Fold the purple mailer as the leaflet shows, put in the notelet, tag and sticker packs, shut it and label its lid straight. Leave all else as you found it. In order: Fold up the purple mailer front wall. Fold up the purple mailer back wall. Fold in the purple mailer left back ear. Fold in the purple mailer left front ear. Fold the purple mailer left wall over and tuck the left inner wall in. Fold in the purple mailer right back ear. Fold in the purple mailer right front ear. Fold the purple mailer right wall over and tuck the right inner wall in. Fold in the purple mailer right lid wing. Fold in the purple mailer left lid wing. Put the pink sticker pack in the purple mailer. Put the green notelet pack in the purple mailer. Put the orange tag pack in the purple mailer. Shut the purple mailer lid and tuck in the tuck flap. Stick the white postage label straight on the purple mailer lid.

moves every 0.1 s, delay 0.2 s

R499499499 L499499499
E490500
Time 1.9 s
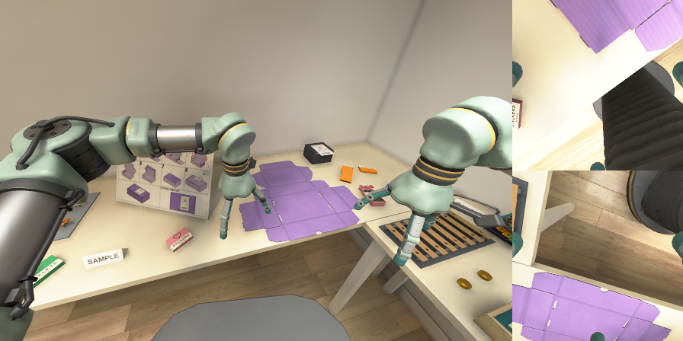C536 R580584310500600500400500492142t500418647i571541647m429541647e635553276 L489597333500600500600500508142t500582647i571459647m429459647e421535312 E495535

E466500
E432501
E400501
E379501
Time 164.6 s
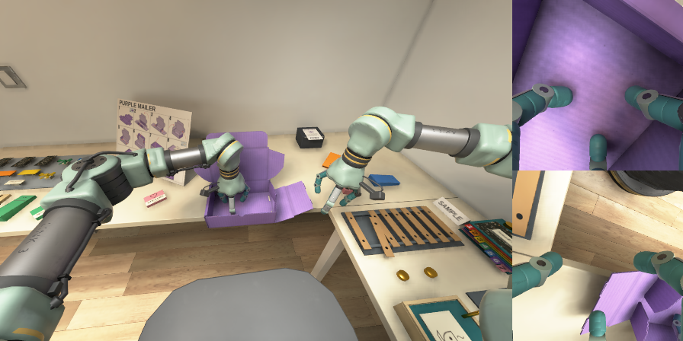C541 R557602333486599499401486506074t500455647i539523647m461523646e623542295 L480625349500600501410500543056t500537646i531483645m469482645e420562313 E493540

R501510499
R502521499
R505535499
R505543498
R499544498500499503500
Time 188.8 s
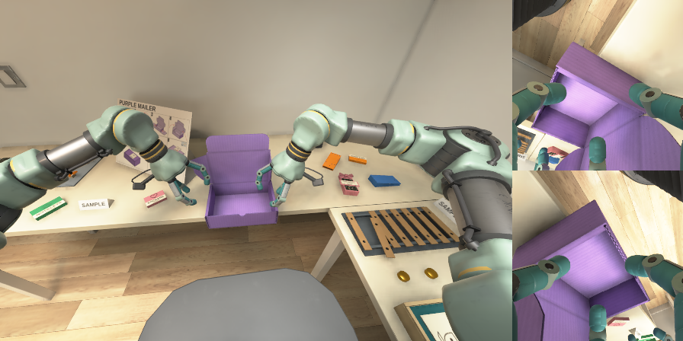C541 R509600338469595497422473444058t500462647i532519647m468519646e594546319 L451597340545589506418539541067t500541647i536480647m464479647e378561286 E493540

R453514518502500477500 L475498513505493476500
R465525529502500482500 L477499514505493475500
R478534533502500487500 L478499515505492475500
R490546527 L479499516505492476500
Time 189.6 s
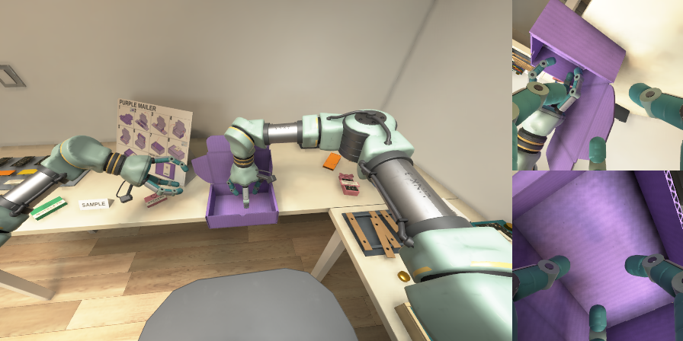C541 R492619349500600499418500443058t500462647i532519647m468519646e559547328 L437596351581553523442573536067t500541647i536479647m464479647e370578271 E493540

R501522500 L498499557502497492500
R501514499 L503499554
Rm499500501 L505499544
R502510499 L504499528
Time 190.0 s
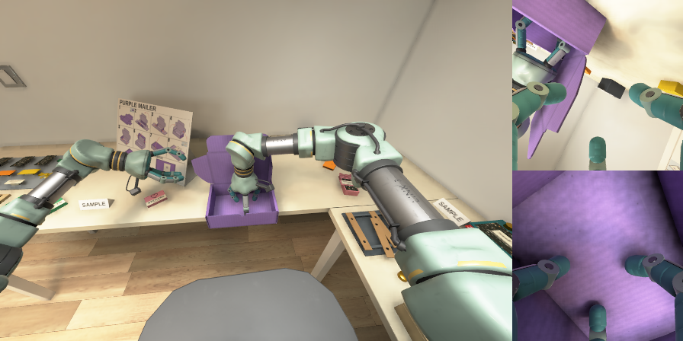C541 R492625350500600500418500443058t500462646i533518646m468519646e558552329 L435596367587542527450579537067t500541647i536479647m464479647e379580282 E493540

Ri500501501
L501499506
Rm498501501
hold
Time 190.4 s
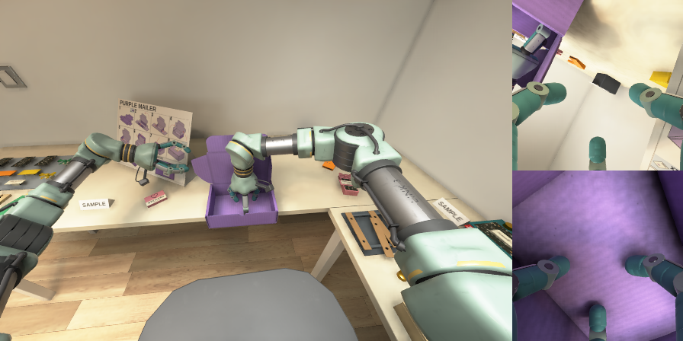C541 R491625350500600500418500443058t500462646i533518646m468518646e557552329 L436596374586542527450579536067t500541647i536479647m464479647e384579288 E493540

hold
Ri500501502
Rm498501502
Rm497501502 L502499500
L502499501
Ri500502502
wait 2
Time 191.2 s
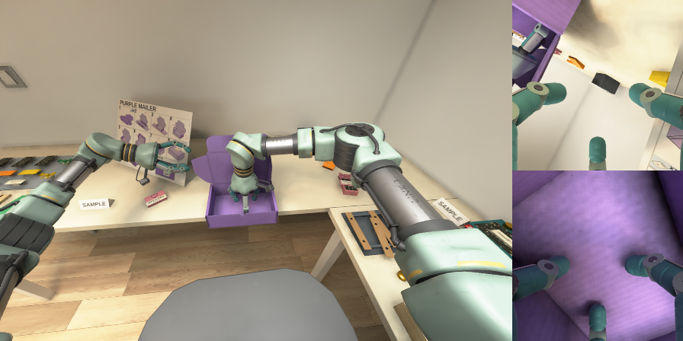C541 R491625350499600500418500443058t500462646i533518646m468518646e557552329 L436596375586542528450579536067t500541647i536479647m464479647e384579289 E493540

Rm496502502 L511499500500504500500t500496500i496502500m504502500
L522499500500507500500t500495500m505503500
Ri500503502 L533499500500511500500t500495500i496502500
L538500499500512500500t500495500i496503500m505503500
L532499493t500498500i498501500m501501500
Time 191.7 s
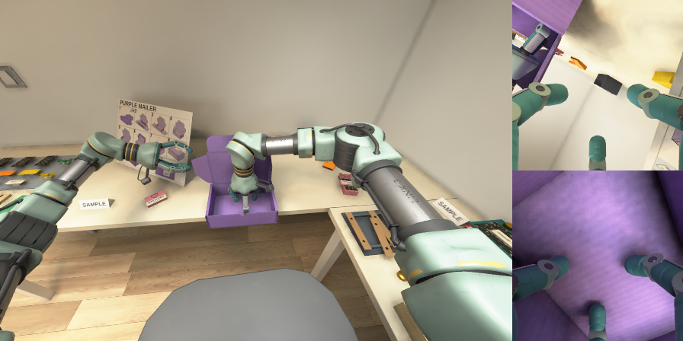C541 R492625351499600500418499443058t500462647i533518646m468518647e558552329 L439596375587542524452579539059t500538647i533481647m468481647e387578292 E493540

Rm495502502 L524499485t500491497i488507496m512507496
L519499476500505500500t500480493i476513490m525514489
L523500470500506500500t500474490i469515485m531518483
Ri500504502m494504502 L530500470500507500500t500506503i508492505m492495503
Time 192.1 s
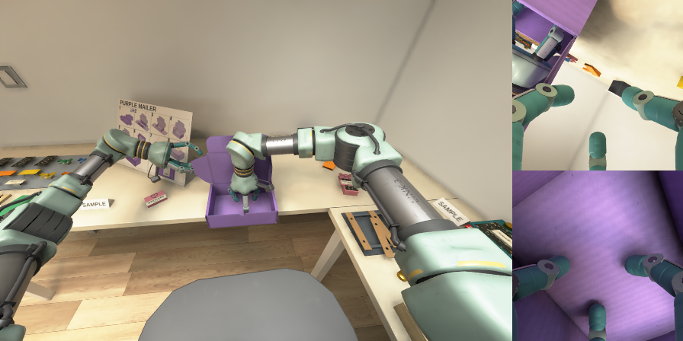C541 R492625351499600500418499443058t500462647i533518647m469517647e558552329 L447595372589542516455579543042t500530645i526488644m475486645e389578293 E493540

Ri500505502m494506502 L535500474500507500500i522483511
Rm494506501 L541500482i530478513
Ri501505502m495506501 L541500491500503500500i520483505
Rt500500501m496506501 L537499496i515486503
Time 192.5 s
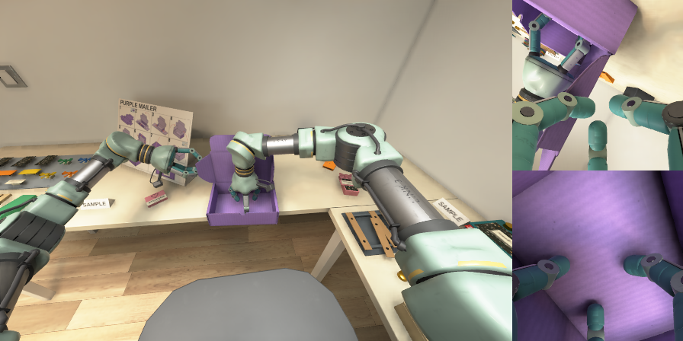C541 R492625351499600500418499443057t500463647i532518647m467517647e558552329 L455596364590542509459578546038t500529646i524489645m478487645e387581291 E493540

Ri502505502 L533499499
L523499500i503495500
Rm498504501 Lt500497499i500499498m501501499
Rt500499500 Lt500492498i490507497m507504498
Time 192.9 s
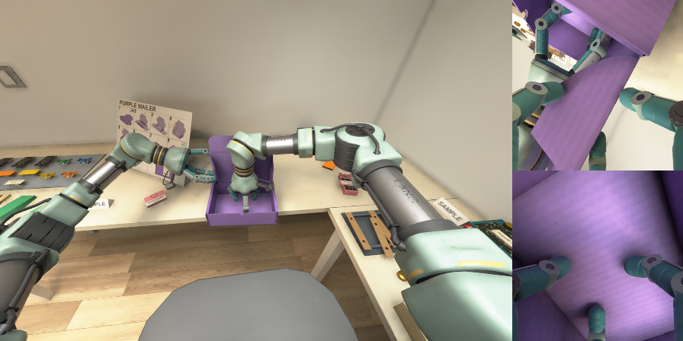C541 R492625351500600500418500443059t500463647i532518647m465520647e557552329 L466596362590542507460578547058t500533647i539476649m472484646e390583293 E493540

Ri503505501m499503501 Li488508497
Rm500502501 L502499500
Rt500499500 Lt500493498i492505498
Ri503506502m500501501 Lt500493498i492505498m504502499
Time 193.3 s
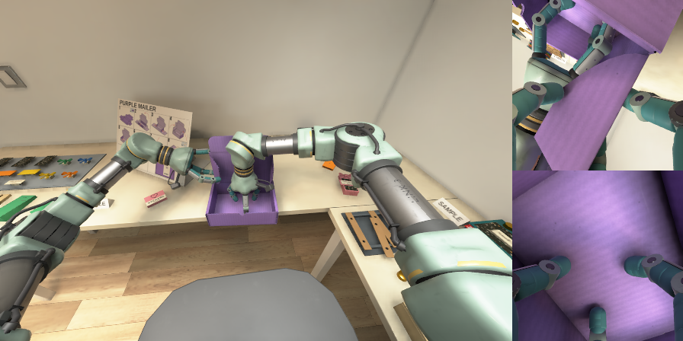C541 R492625351500600500418500443060t500463647i532518646m465521647e558552329 L468596362590542507460578547049t500531647i534480646m476486645e391583293 E493540

Rt500498500m501501501 Lt500492498i491506498m505503499
Rm501500501 Lt500491497i490507497m506503498
L503499500t500491497i488507497m507503498
Rm502500501 L503499501t500490497i487508497m507503497
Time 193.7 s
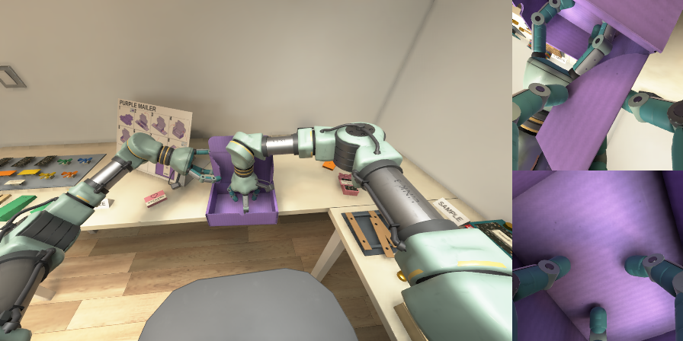C541 R491625351499600500418500443060t500463646i532518646m465521647e558552329 L468596362590542507460578547046t500529646i534480646m478488645e391583293 E493540

Rt500499501i501504502m501500501 L503499501t500490497i486508496m508504497
Rt500504499i494498499m506496499 L502499502t500490497i486509496m508503497
Rt500509498i489495497m512493497 L501499502t500489497i487508496m509504497
Rt500511497i486493496m514491496 Lt500488496i490506496m510505496
